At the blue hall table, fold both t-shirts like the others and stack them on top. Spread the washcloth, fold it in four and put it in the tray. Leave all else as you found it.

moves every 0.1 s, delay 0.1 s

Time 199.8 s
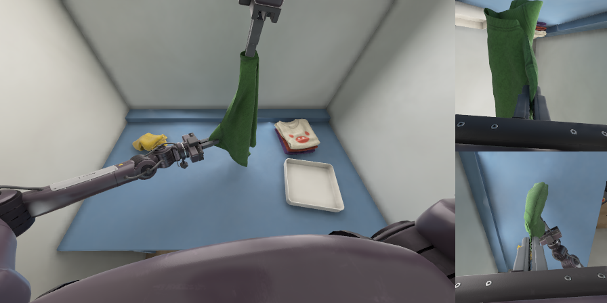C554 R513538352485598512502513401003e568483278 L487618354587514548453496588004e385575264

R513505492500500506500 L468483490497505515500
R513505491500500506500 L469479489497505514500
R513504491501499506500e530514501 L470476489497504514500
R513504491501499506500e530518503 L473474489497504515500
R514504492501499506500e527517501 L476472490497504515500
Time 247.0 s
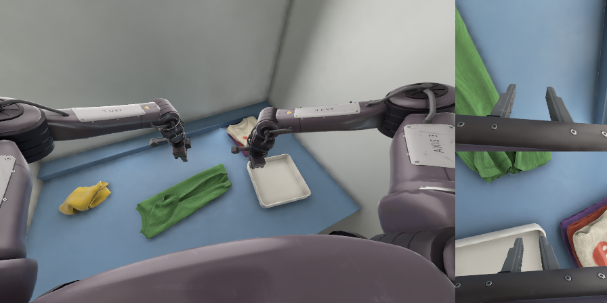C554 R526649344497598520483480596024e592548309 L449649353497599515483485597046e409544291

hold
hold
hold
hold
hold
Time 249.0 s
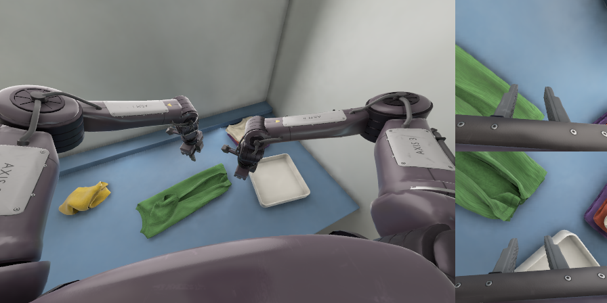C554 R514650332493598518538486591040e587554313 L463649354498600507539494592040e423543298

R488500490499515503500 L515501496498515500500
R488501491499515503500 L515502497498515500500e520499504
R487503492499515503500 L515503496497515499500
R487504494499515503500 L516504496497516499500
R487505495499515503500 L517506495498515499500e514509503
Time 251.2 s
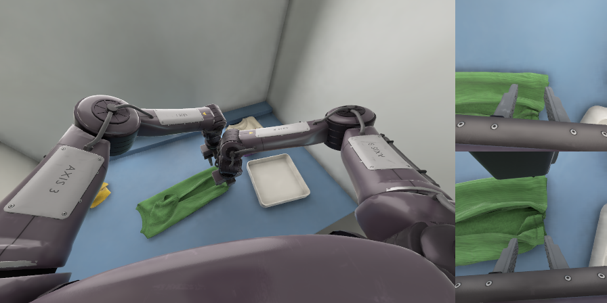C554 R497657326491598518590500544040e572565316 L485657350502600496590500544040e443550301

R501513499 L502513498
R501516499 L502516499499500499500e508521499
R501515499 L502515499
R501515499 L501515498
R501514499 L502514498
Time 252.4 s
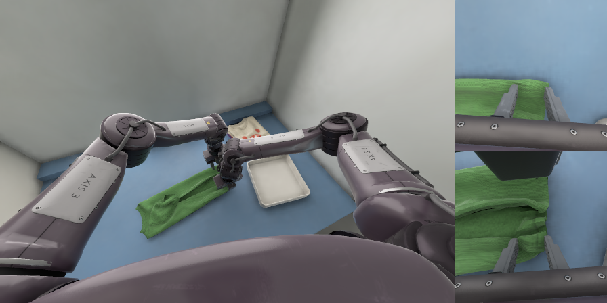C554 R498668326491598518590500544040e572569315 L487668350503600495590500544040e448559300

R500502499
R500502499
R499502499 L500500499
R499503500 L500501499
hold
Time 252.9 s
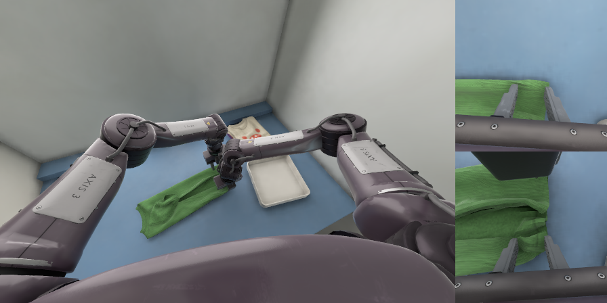C554 R497669326491598518590500544040e571570315 L487669350503600495590500544040e448560300

R500502499 L499500498
L499501498
hold
R500502500 L499501498
hold
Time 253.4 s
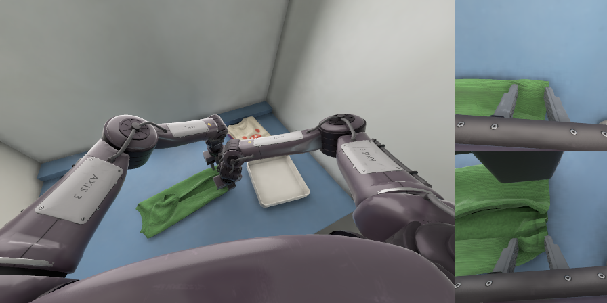C554 R497669326491598518590500544040e571570315 L487669350503600495590500544040e448561300

hold
L499500499
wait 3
R500502499501500500497 L499500499500500500497
hold
L499501498
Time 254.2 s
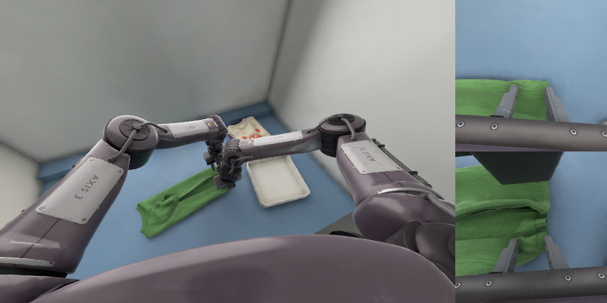C554 R497669326491598518590500544040e571570315 L487670350503600495590500544040e448561300

R500503500500501500508 L499501498500500500496
hold
R500502499500500500497 L500501499500500500497
hold
L499501499500500500497
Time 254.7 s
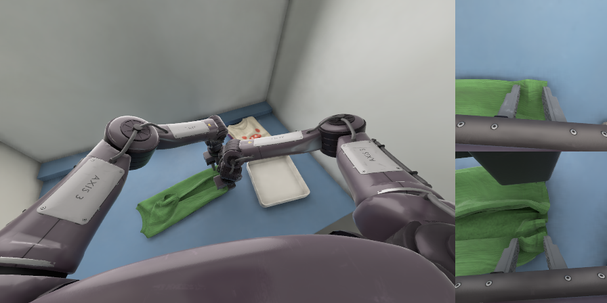C554 R497669327491598518590500544038e571570316 L487670350503600495590500544034e449561300

R500502499500500500508
R500502499500500500497 L499502498500500500497
hold
L500501498501500500497
R500503499500500499497
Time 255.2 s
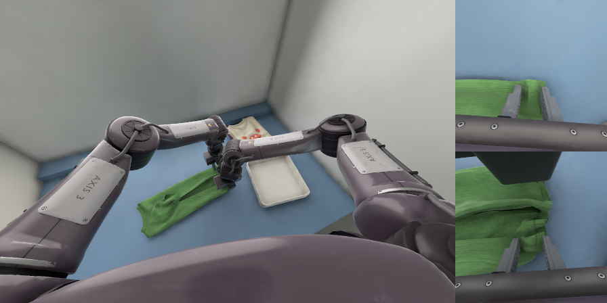C554 R497669327491598518590500544033e571570316 L487670350502600495590500544028e449561300

L499501499500500500497
R500502499500500500497
L499501498500500500497
R501502499500500500497 L499502498
L500502499500500500497
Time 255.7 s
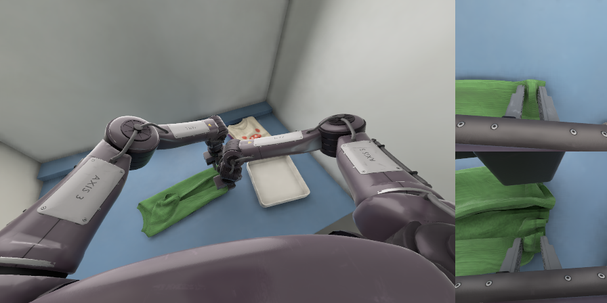C554 R497669327491598518590500544028e571570316 L487670350502600495590500544020e449561300

R500503499500500500497
L499501498500500500497
R501502499500500499497
L499502499500500499497
R500503499500500500497
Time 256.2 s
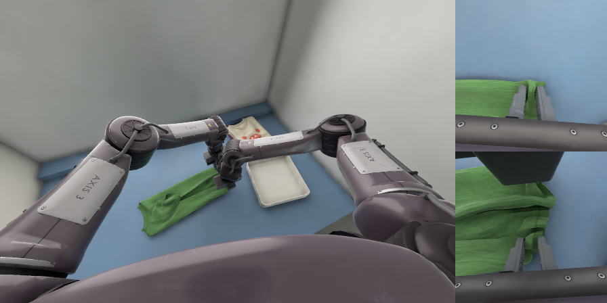C554 R497669327491598518590500544020e571570316 L487670350502600495590500544015e449561300

L499502498500500500497
R500502499500500500497
L500502498500500500497
R500502499499500499497
R500503499
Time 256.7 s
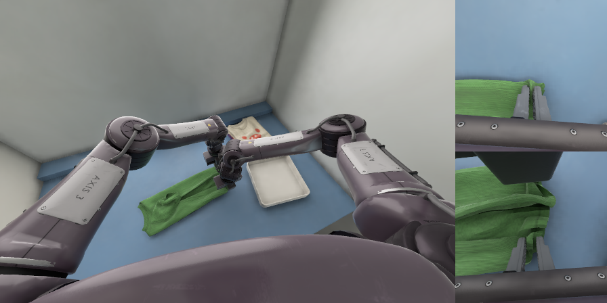C554 R497669327491598519590500544016e571570316 L487670350503600495590500544006e449561300

R500503499500500500497
R500502499
R500502499500500500497
R500503499
hold
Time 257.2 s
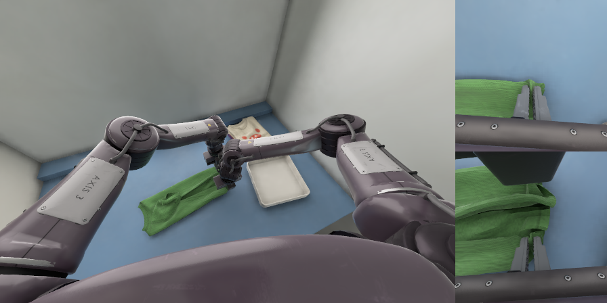C554 R497669327491598518590500544008e571571316 L487670350503600495590500544006e449561300

hold
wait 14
R499488497500500501497 L497488497501500499497
R497474495499499503500 L495474496502499498500
R494468494499499504500 L492466495502499498500
R492468491500499503500 L490467492501499498506
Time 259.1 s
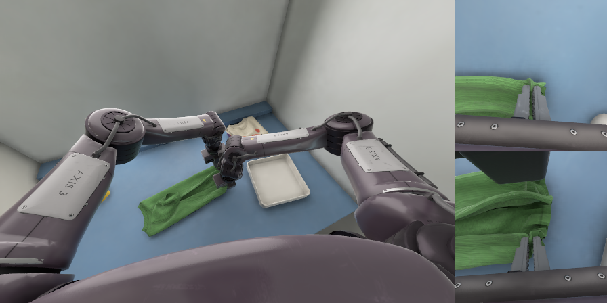C554 R496662325488598517589503545007e573568315 L486663349504600497589498545005e443557300

R490470489500499503500 L487469490501499498500
R487472489499499503500e498487504 L484472489501499498506
R484474488499499503500 L482474489501499498500
R482476487499498503500 L480476488501499498500
R481478485499499503506 L478478486501499498500
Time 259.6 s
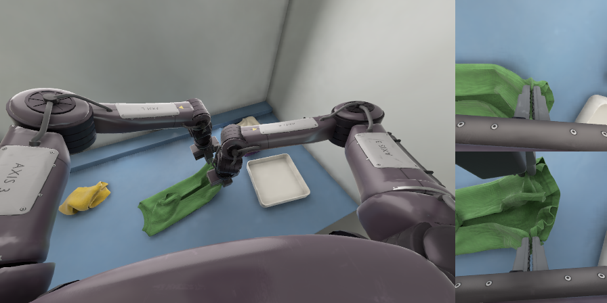C554 R490647319482597516588509547004e574562316 L478647344508600500588493546004e426545298

R480480484500499503500 L477479485501499498500
R479482484500499503500 L476481485e471485486
R478483483499498503500 L475483485501499498500e474486485
R478485484499499503500 L475486484e472491483
R478488484500499503500 L474488483501499498500e472494481
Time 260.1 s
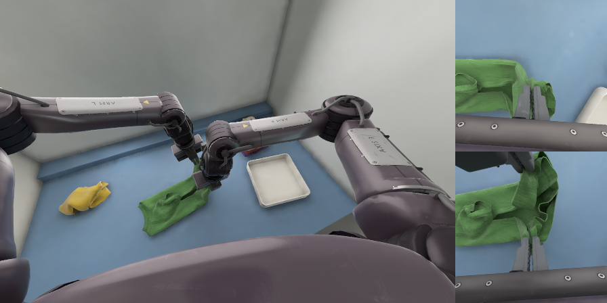C554 R479637311476596514586515549004e567560318 L465637337511599502587489548003e408537291

R476489484500499503500 L473489483e471496479
R475490483500499503500 L473490483501499499500e473497478
R476493483499499503500 L473493483501499498500e475498477
R476496484499499503500 L473496483
R475498484499498503500 L473498483501499499500
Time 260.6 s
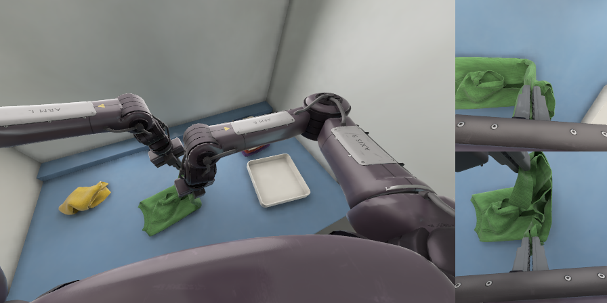C554 R466632303471595512585520550004e555559320 L450632328515599505586485549003e393534278

R475500483499498503500 L472500482501499498500
R476501483499499504500 L473501482
R476502484e481503498 L473502483501499499500
R477504484500499502500e477502496 L474503483501499498500
R477506484500498502500 L474505483501499498500
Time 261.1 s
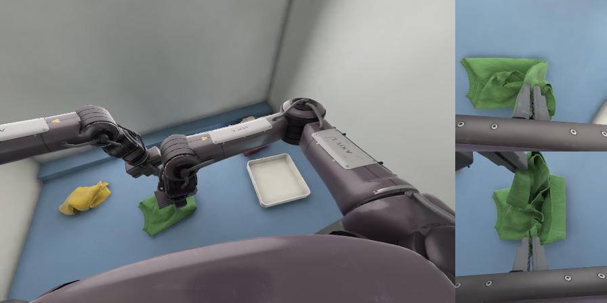C554 R452633294466593510582525551004e543561318 L435633319517598507585481550003e380536262

R477510484 L474510483501499498500
R478513485500499502500 L475513484
R479515486 L476516485501499499500e490515475
R481518487500499501500 L478517486501499498500e491516475
R482520487e483520488 L480520487501499498500e493516479
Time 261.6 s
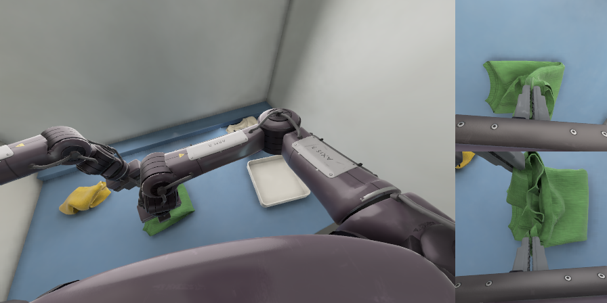C554 R439640286463593509581527553004e531565314 L421640310521597509583478551003e373543246

R484523488501499500500e487531485 L482524488502498498500e496514482
R488526491e493535484 L486526490502498498500
R492528493501499501500e498535483 L490527492502499498500
R495530495e502534483 L493530495501499498500e500511499
R497529496500499500500e501525486 L496529496501499498500
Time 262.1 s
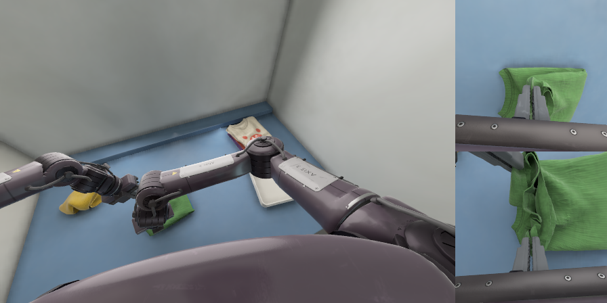C553 R432654281463593510580526555004e526581306 L412654305525596512581473552003e371549237

R499518498500499500500e499512492 L498518497
R500505499
R501500499
hold
hold
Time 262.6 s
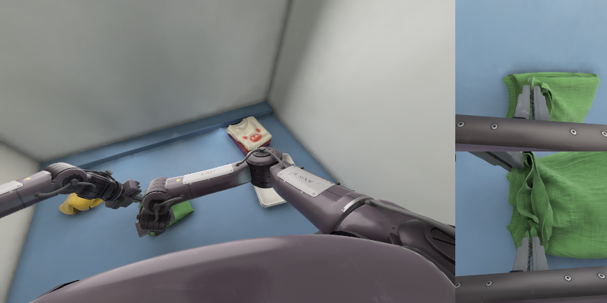C553 R431661281463593509579526555004e526588303 L411661304526596513580471552003e371552237

hold
L502499500
R502499499 L503499500
hold
hold
hold
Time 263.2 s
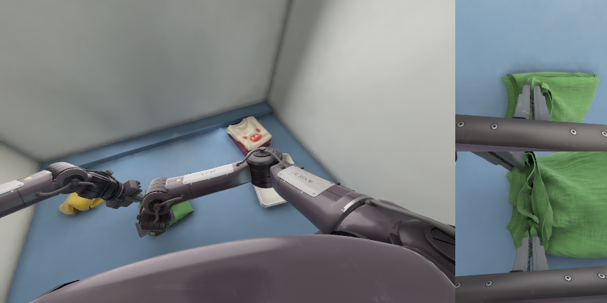C553 R431661281463593509579526555004e526588303 L412661305526596513580471552003e371552238

R501499500500500500540 L501499499500500500540
R501499500500500500540 L501499499500500500540
R501499499500500500540 L501499500501500500540
R501499499500500500540 L501499500501500500540
R501500499500500500529 L501499499500500500540
hold
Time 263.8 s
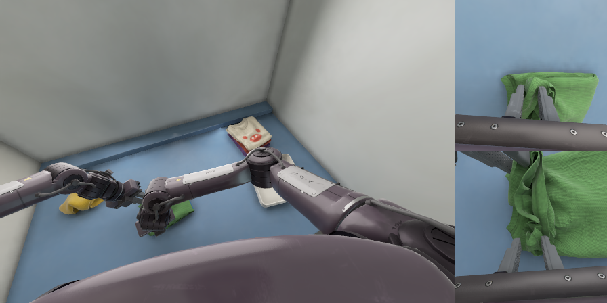C553 R431661281464593509579526555039e526588303 L412661305526596513580471552028e371552238

hold
hold
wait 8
R503480500 L498481497
R504463501 L495464496
R507467502 L500468498498500504500
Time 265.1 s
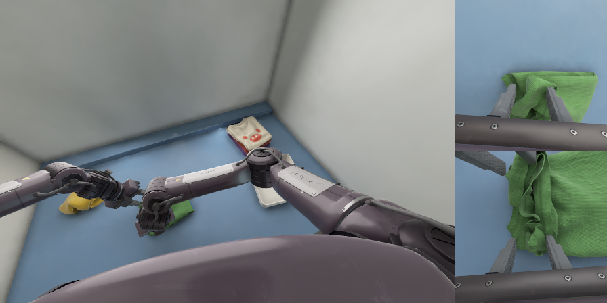C554 R431658281464593509579526555046e526587303 L411658304526596513580471552046e371551235

R511481504499500500500 L508482502496501508500
R517490510498501499500e512494509 L522490512495502511500
R523494514497502498500 L532494518494502513500
R527496515497502498500 L538496520493502514500
R528497515498501498500 L539497519493502514500
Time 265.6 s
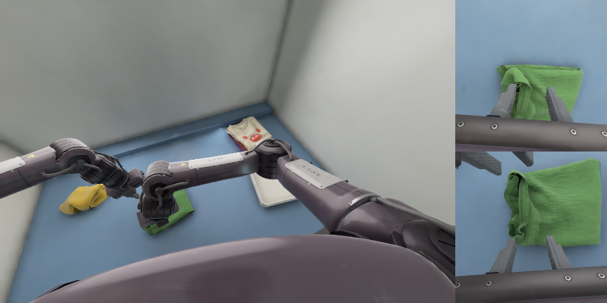C553 R439648285465593507580526553046e532584308 L418648309512599506584487552046e374548248

R527500514499501498500 L536500517494502512500
R525503514499501498500 L533502515495501510500e541498554
R525507514499501498500 L531506514495501509500
R526509515 L531509515494501509500e549502545
R527512516499501499500 L532512514494501509500e557497542
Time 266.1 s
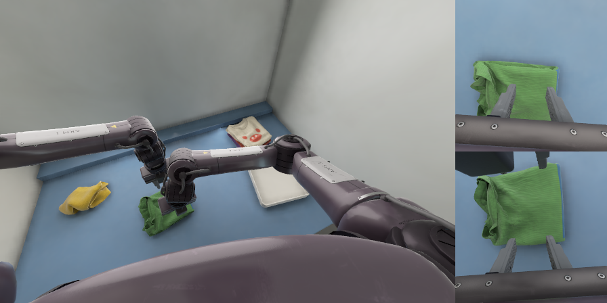C554 R452649294468595505582525551046e545584311 L436649318490599494586512550046e393547281

R526513515499501498500 L531512514495501508500e559496535
R517509508 L519507509497500505500e540498520
R505502501 L506502502e513501506
Le502501501
hold
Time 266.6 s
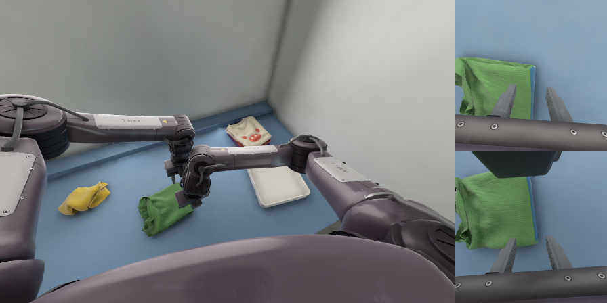C554 R461654300470595504583524550046e553585311 L447654324479597486584525548046e414545294

R499501499 L499500499
R499507499500498500500 L498506498501499500500
R498512499501497500500 L495512496501498501500
R497515498501497500500 L493515496501497501500
R496516498501497500500 L494515496501497500500
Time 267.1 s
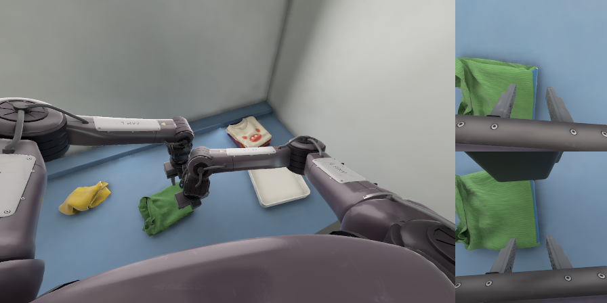C554 R460657300471595504582523552046e553586310 L446657323479597486583525549046e414547294

R497516498501498500500e497502498 L496515497501498500500
R499516498501499500500 L498516498
R500516499 L500516498
R500515499 L500515499
R500508499 L500509499
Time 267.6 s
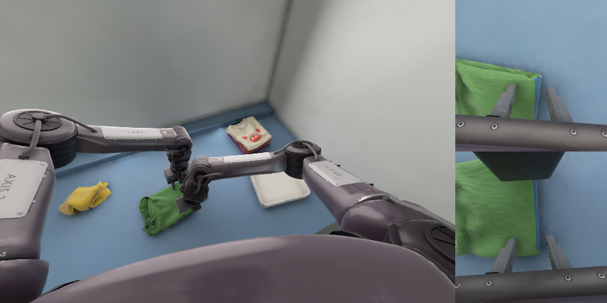C554 R459666299471596505581522555046e552589309 L444666322479597487582525552046e414553295

hold
hold
L501499499
hold
R501500500500500500497 L501499499500499500497
R501500500500500500496
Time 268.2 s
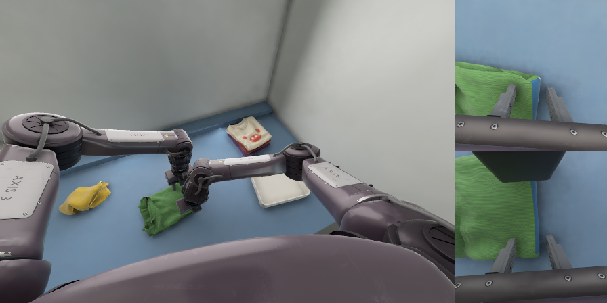C554 R459669299471595505581522555046e552590308 L444669322479597487582525552046e415555295

hold
hold
R500499499500500500497 L500499499501500500497
hold
R501499499500500500497 L501500500500500500497
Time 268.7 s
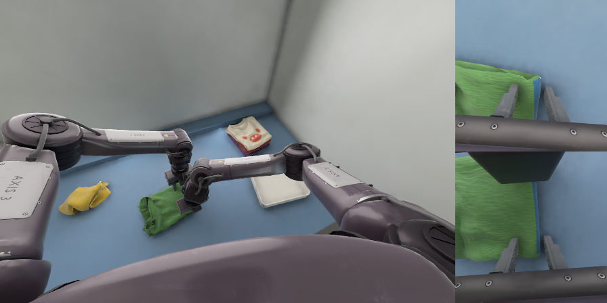C554 R459669299471595504581522555039e552590308 L444669322479597487581524553041e414555295

hold
R501500499500500500497 L501499499500501500497
hold
R501499499500499500497 L500499499500500500497
hold
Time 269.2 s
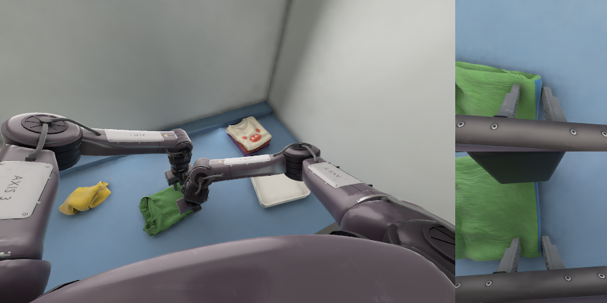C554 R459669299471595504581522555033e552590308 L444669322479597487582524552035e414555295

R501500500500500500497 L501500499500500500497
R501500499
R501499499500500500497 L501499499500500500497
hold
R500500499501500500497 L500499499500500500497
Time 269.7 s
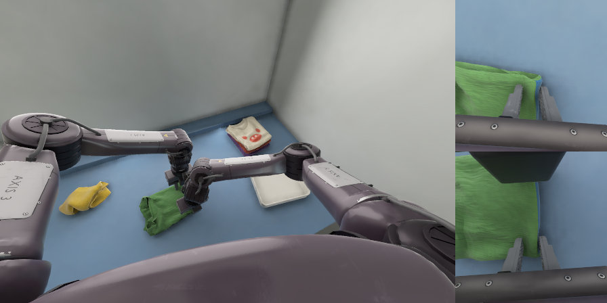C554 R459669299471596504580523555025e552590308 L444669322479597487582524552026e414555295

hold
R501500499500500500497 L501499499501500500497
hold
R501499499500500500497 L500500499500500500497
L500500499
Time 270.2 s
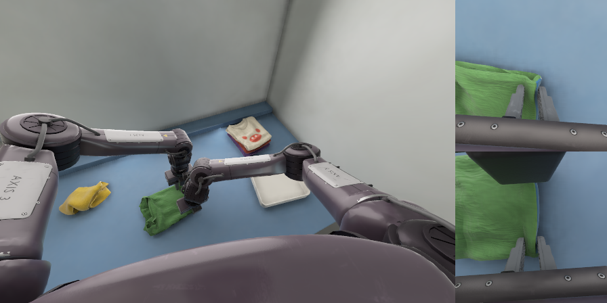C554 R459669299471595504580522555019e552590308 L444669322480597487582524552020e414555294

R500500499500500500497 L500500499500500501497
hold
R501500499500500500497 L501499499500500500497
hold
R501500500500500500497 L500500499500500500497
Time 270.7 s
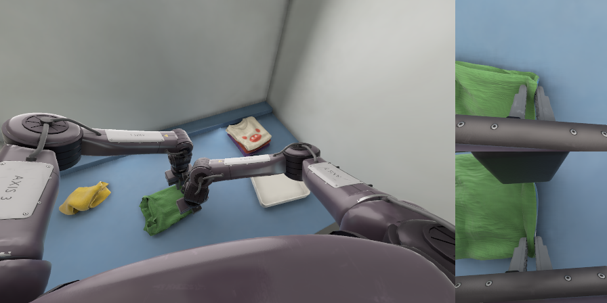C554 R459669299471595504580522555011e552590308 L444669322479597487582525552013e414555295

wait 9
R500500499
hold
hold
hold
hold
hold
hold
hold
R495488496499500499497 L496488496499499498497
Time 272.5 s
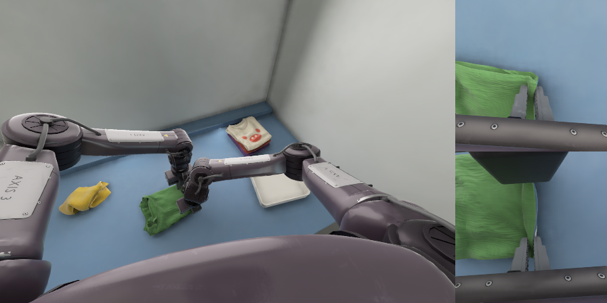C554 R459669299471595504580522555008e552590308 L444669322479597487582525552011e414555295

R490476492498500497500 L491476494498499496500
R487471491497500496500 L488472493497499496500
R488472491497500496500e478485506 L488472491497499496497
R490473492497500497500e477476509 L489472492498499496500
R492473493498499496506e477467511 L490472492498499496500
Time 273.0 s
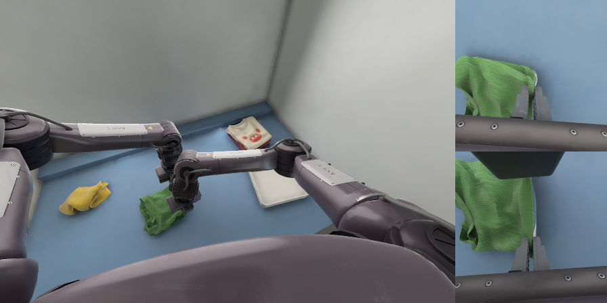C554 R454657296475597500581521554006e544585310 L440658319485597483582522553007e406548290

R493473494500496496500e475463509 L489473491500496495500
R492473494503494495500e473460506 L487473490502493495500
R492473494504493495500e473458503 L485473489504492495500
R493473494504492495500e475458500 L485473489504492495500
R494473495504492495500e475460496 L487473490504492495500
